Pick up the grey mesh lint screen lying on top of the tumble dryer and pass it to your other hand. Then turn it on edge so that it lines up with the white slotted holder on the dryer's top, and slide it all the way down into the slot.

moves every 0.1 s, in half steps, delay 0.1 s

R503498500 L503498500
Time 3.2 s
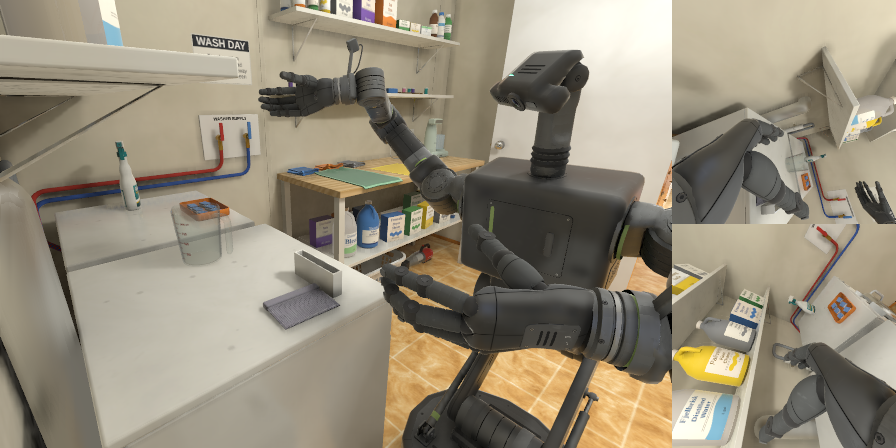C520 R465489450417490445445531577096t515488623i521606624m504606625r487607622l472604602e542513524 L526536329455483588588474540096t515512623i521394624m504394625r487393622l472396602e631588300

Lm500502500
Li498500500m500519499r500511501l500502501
L502498499i496500500m500544485r500542494l502524507
Li495500500m502554462r502563467l506554496
Lm502540457r503550448l507560468
Li498500500m502516470l505537455
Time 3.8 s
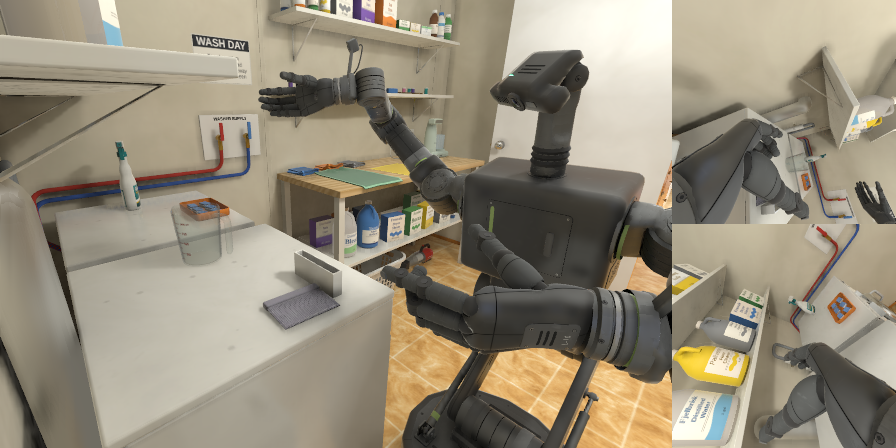C520 R465489450417490445445531577096t515488623i521606624m504606625r487607622l472604602e542513524 L526536329455483588588474540076t515512623i517395624m505448598r489451601l476439605e631588300

Ll501510466
Lm500501494l500500486
Lm500500496r500499495l500499494
Lm500500497
Ri501500500r500489501l500498501 Lr500500498
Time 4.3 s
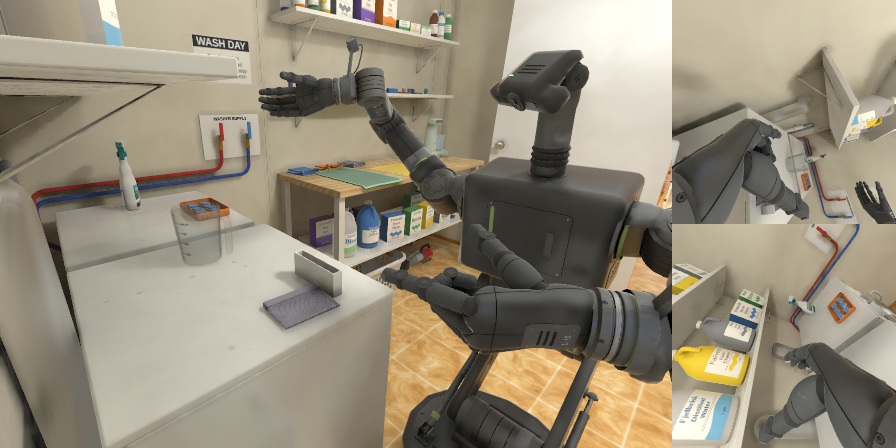C520 R465489450417490445445531577096t515488623i521606624m504606625r487607622l472604602e542513524 L526536329455483588588474540072t515512623i515394624m506456575r490460568l479461561e631588300

Ri502500500m501500500r500458494l502476507 Lr500500499
Ri502500500m502500500r502437467l506446496
Rm502500500r503451448l507440468
Rl505463455
Rl501490466
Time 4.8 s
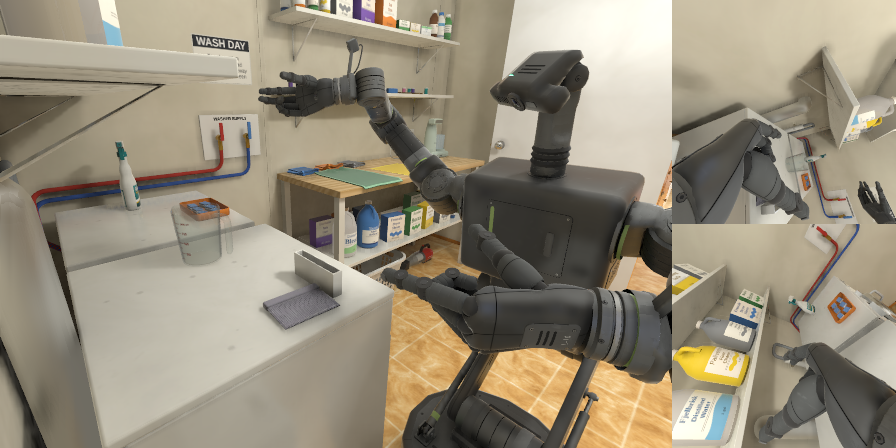C520 R465489450417490445445531577096t515488623i523605624m506606625r490540580l478541585e542513524 L526536329455483588588474540072t515512623i515394624m506456575r490460566l479461560e631588300

Rl500500486
Rr500500495l500501494
L501502504497502502500
L496506511491506505500
L487514525478510507500
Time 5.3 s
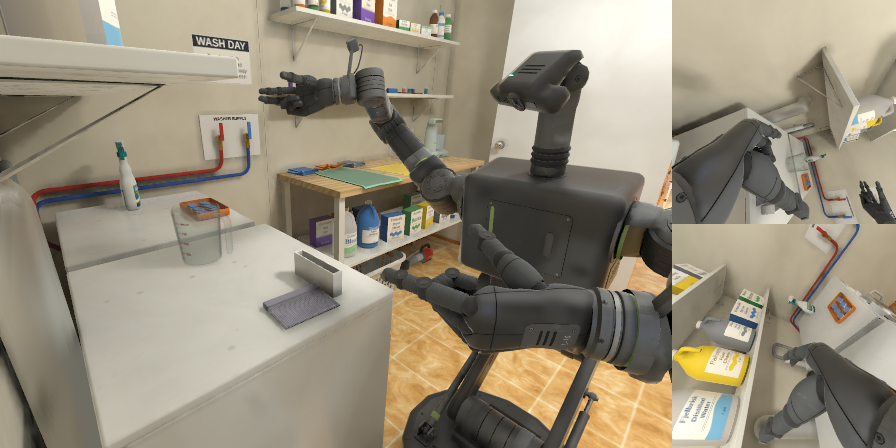C520 R465489450417490445445531577096t515488623i523606624m506606625r490540567l479539560e542513524 L526536329456484588588475539072t515512623i515394624m506456575r490460566l479461560e630589300

L476520541464516513500
L469526552455522517500
L467528558451524518500
L496504495499500498500
L499502496
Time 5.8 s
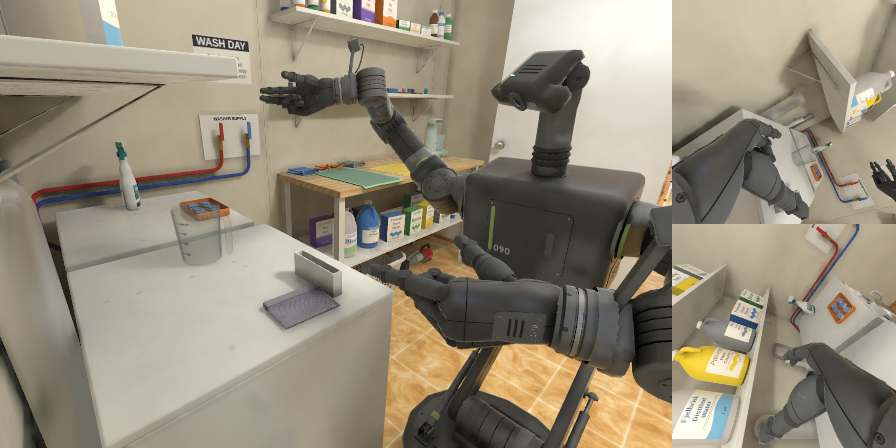C520 R465489451417490445445531577096t515488623i523606624m506606625r490540566l479539560e542513524 L524539334462495592592485537072t515512623i515394624m506456575r490460566l479461560e626589301

L499500496500500500500
hold
hold
Le506494495
L499498498e521472481
Le534450469
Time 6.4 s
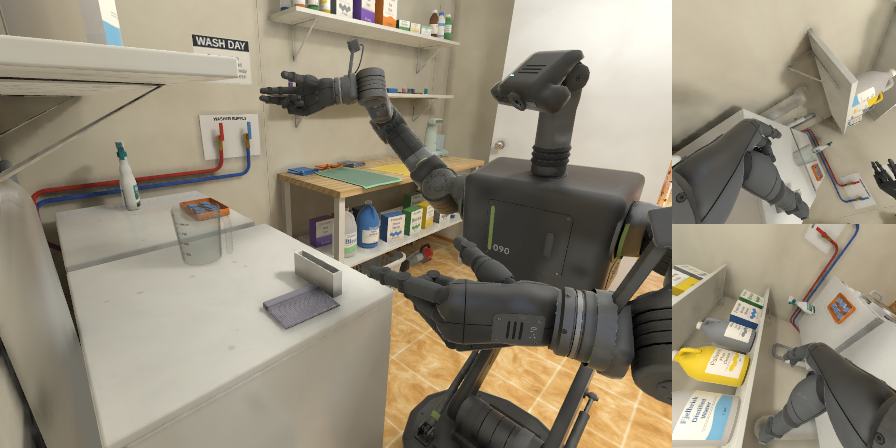C520 R465489451417490445445531577096t515488623i523606624m506606625r490540566l479539560e542513524 L523540334463496593592485536072t515512623i515394624m506456575r490460566l479461560e627587300

Le540440467
R504496499 L503498498e536440472
R504496502 Le532438476
Le527440479
L502500499e524442482
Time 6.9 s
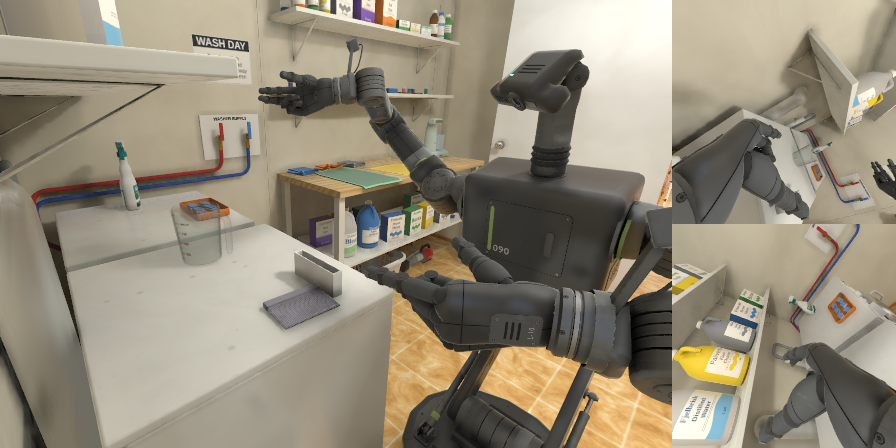C520 R465489450417490445445531577096t515488623i523606624m506606625r490540566l479539560e542513524 L523540334462495593592485537072t515512623i515394624m506456575r490460566l479461560e635572293

Le522446486
Le517448489
L504498499e512458493
L504498499e508478497
Le502494499
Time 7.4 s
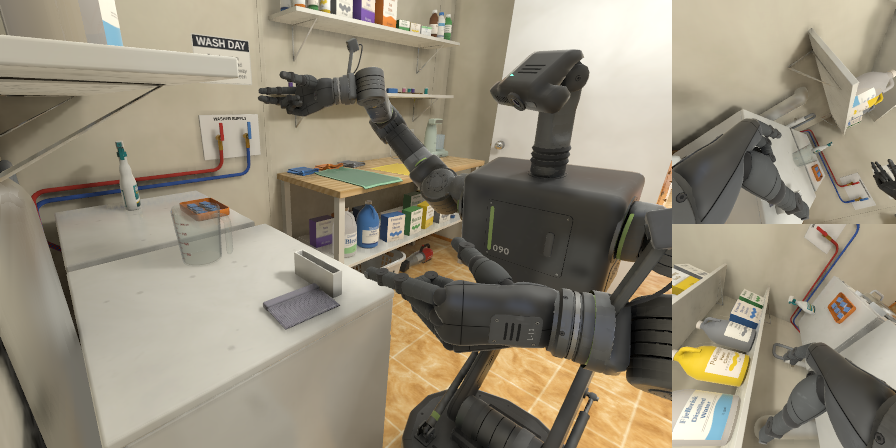C520 R465489450417490445445531577096t515488623i523606624m506606625r490540566l479539560e542513524 L523540334462495592592485537072t515512623i515394624m506456575r490460566l479461560e639561291

hold
hold
hold
L498498507494504502500
R504498499 L491500517485508507500
L481502535471514512500
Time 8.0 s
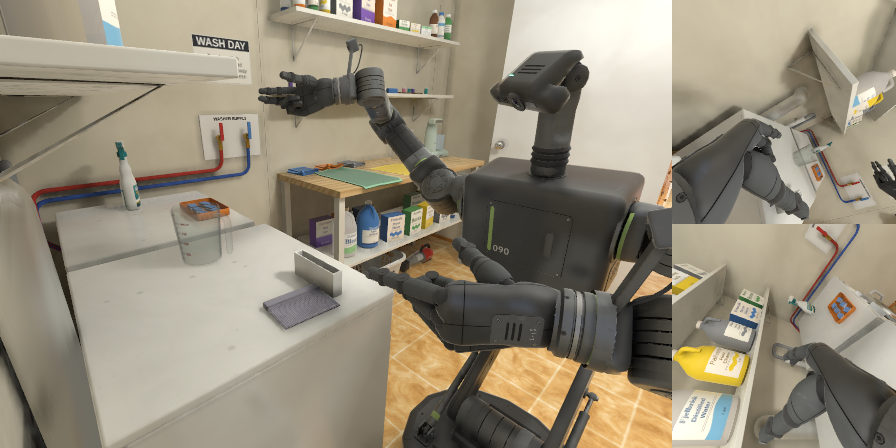C520 R465489450417490445445531577096t515488623i523606624m506606625r490540566l479539560e542513524 L523540335464497593592486536072t515512623i515394624m506456575r490460566l479461560e637561291

L474504548461518515500
L468504557452522517500
L467504561449524516500
L468504563448524518500e433470514
L468508563449524519500e431466518
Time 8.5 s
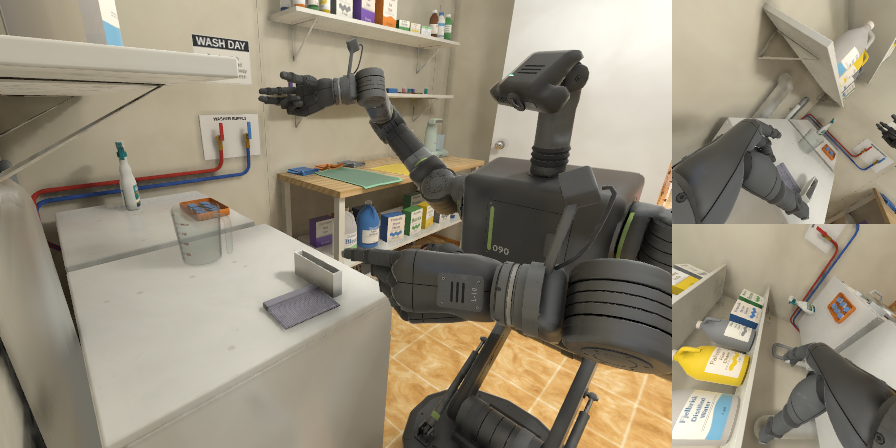C520 R465489450417490445445531577096t515488623i523606624m506606625r490540566l479539560e542513524 L516543347479528594598509520072t515512623i515394624m506456575r490460566l479461560e621559293

L471512563449524519500
L469516564449524519500
L469518564448524518500
L470524566448524518500
L472528565449524519500
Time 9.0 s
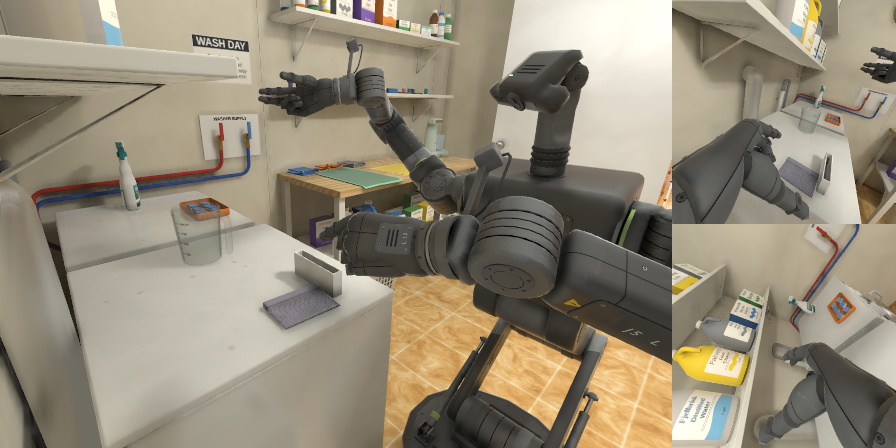C520 R465489450417490445445531577096t515488623i523606624m506606625r490540566l479539560e542513524 L508548362490564576596526490072t515512623i515394624m506456575r490460566l479461560e604551300

L473534566449524519500
L472538565451524518500e443466541
L471540568449524519500
L471546568449524519500
L473550569449524519500
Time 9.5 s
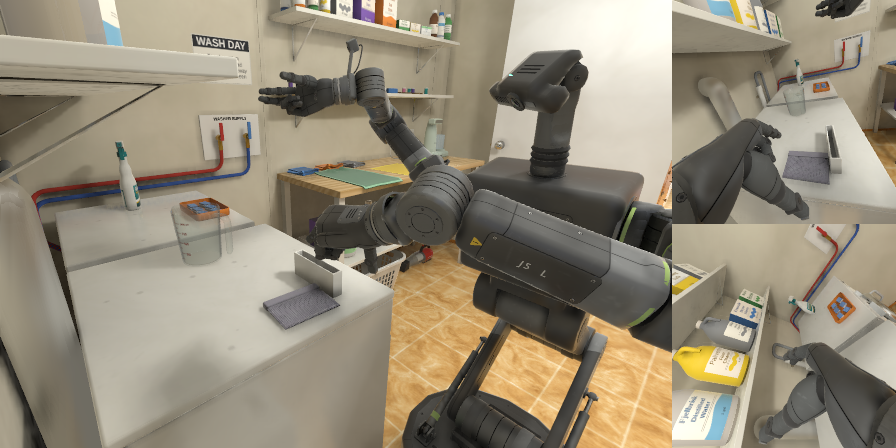C520 R465489450417490445445531577096t515488623i523606624m506606625r490540566l479539560e542513524 L500559378491589544586529458072t515512623i515394624m506456575r490460566l479461560e589544311

L474552568449524519500
L474554568449524519500
L474554568449524519500e450468569
L474556568449524519500e451472574
L477550561453522518500e457478571
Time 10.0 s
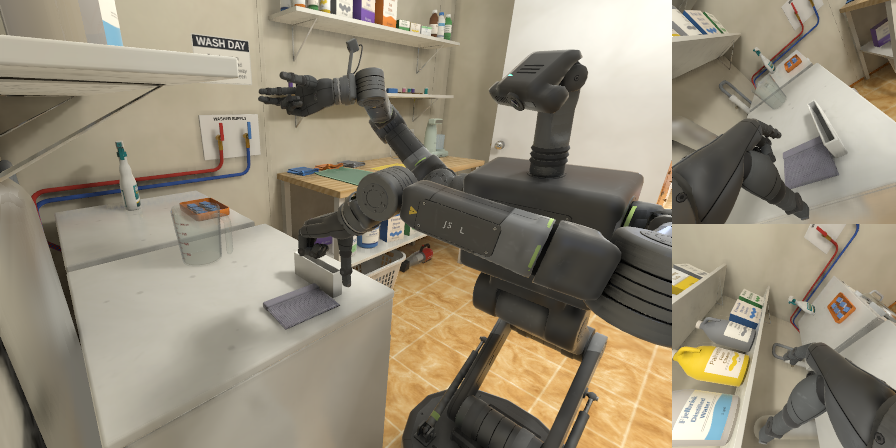C520 R465489450417490445445531577096t515488623i523606624m506606625r490540566l479539560e543513524 L492573393482598505570517431072t515512623i515394624m506456575r490460566l479461560e576537326

L480546553461518515500
L485528537471512512500
L494518525482508506500
L500506510492504503500
L502502503
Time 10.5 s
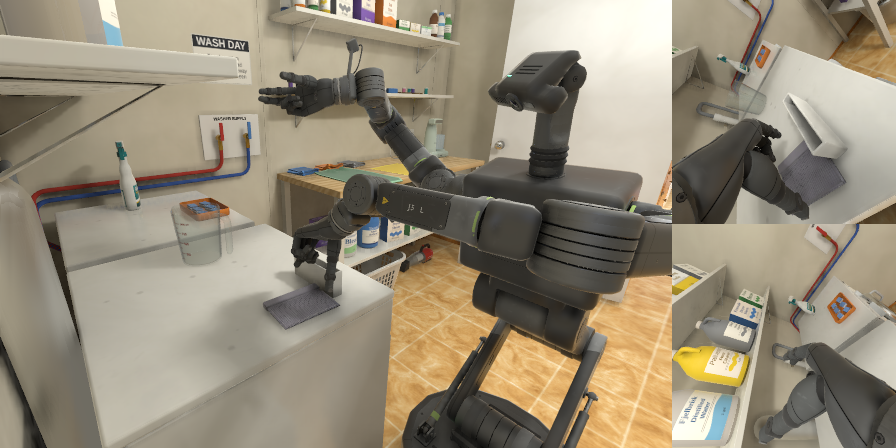C520 R465489450417490445445531577096t515488623i523606624m506606625r490540566l479539560e543513524 L487582402472594482560502420072t515512623i515394624m506456575r490460566l479461560e570536337

hold
L502498499500500500500
hold
hold
hold
